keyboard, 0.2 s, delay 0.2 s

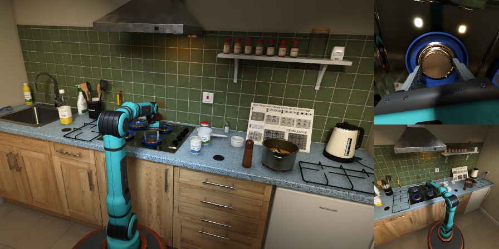R -230 704 1553, 0 100 0, -100 0 -5, 76. Base. Camera 720, 1 36 93, 100 -3 0

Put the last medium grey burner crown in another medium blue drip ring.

> d2 r19 w27
